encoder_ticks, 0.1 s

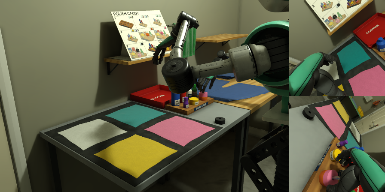R joints 55 55 -52 67 106 -70 -95, 554 -336 905, 26 -1 -96, 4 100 0, 71, tips 15 4 124, 21 90 125, 4 90 125, -13 90 122, -28 91 108. L joints 73 30 -50 107 45 -103 53, 522 85 1136, 0 0 -100, -100 0 0, 96, tips 15 12 123, 21 -106 124, 4 -106 125, -13 -107 122, -28 -104 102. Torso joints 311. Base. Camera -217 1057 1365, 65 -70 -30, -74 -67 -3
2670,2670,1460,2813,3251,1253,966,71,15,4,124,21,90,125,4,90,125,-13,90,122,-28,91,108,2881,2388,1480,3260,2555,871,2653,96,15,12,123,21,-106,124,4,-106,125,-13,-107,122,-28,-104,102,311,0,0,2048

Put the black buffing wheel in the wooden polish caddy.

2613,2759,1461,2973,3263,1322,1052,71,15,4,124,21,90,125,4,89,125,-13,90,122,-28,92,109,2884,2387,1481,3261,2555,869,2653,96,15,12,123,21,-106,124,4,-106,125,-13,-107,122,-28,-104,102,310,0,0,2048
